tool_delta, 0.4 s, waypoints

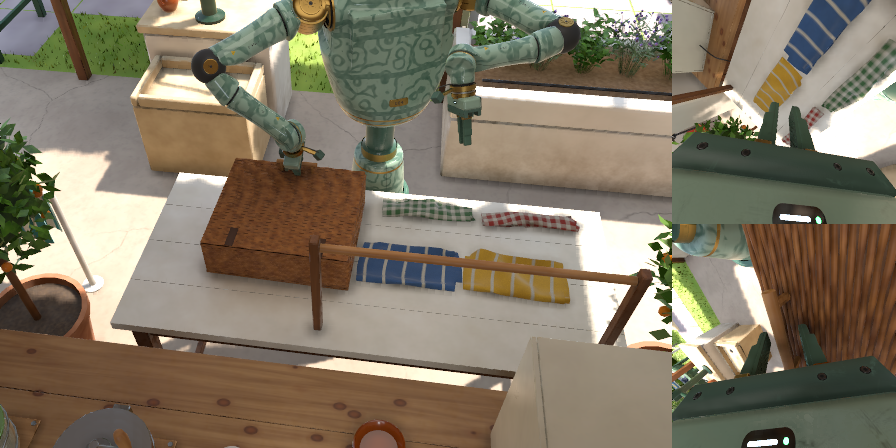R -123 1307 1475, 6 91 41, -14 41 -90, 40. L 349 1076 1316, 12 90 -42, -24 44 87, 16. Base. Camera 1474, 0 73 68, 100 0 0

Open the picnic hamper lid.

R500500502500501500495 L500500500 B500500500
